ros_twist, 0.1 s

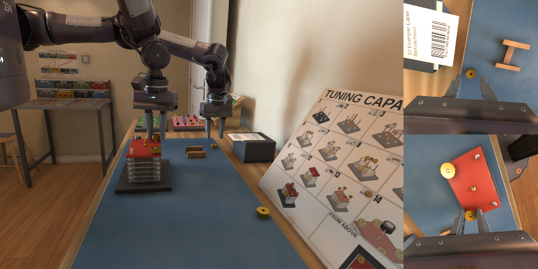R 436 40 966, 0 0 -100, -90 44 0, 24. L 661 176 911, 0 -1 -100, -100 0 0, 40. Base. Camera 380 -562 1148, 29 91 -29, 96 -29 4

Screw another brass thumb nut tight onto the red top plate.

right_twist: {linear: {x: 0.000, y: 0.000, z: 0.000}, angular: {x: 0.00, y: 0.00, z: -2.21}}
right_gripper: {position: 0.000}
left_twist: {linear: {x: 0.000, y: 0.000, z: 0.000}, angular: {x: 0.00, y: 0.00, z: 0.00}}
left_gripper: {position: 0.040}
cmd_vel: {linear: {x: 0.000, y: 0.000}, angular: {z: 0.00}}
